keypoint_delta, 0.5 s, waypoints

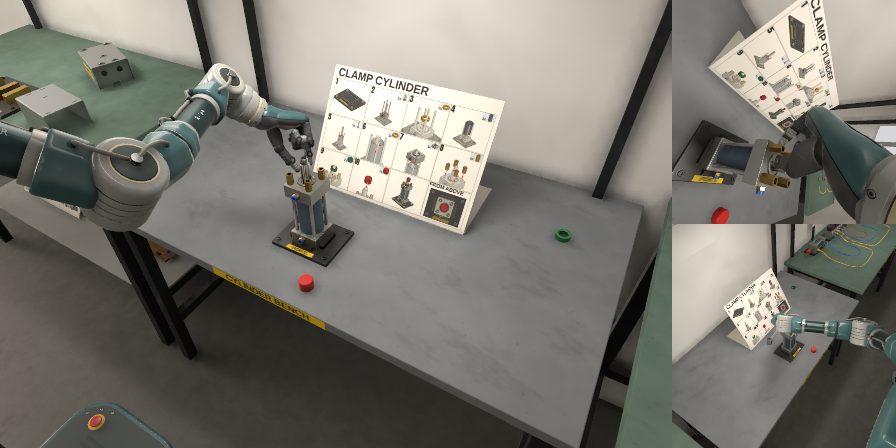R -103 576 826, 35 86 -37, 73 0 69, 6, tips 16 32 124, 16 62 126, 7 44 66, -9 40 58, -22 40 53. Base. Camera 771, -4 67 74, 100 6 0

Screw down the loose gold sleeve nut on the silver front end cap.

R482500470545501548522501572t500499500i499503500m500500502r499500503l501500502 B500500500
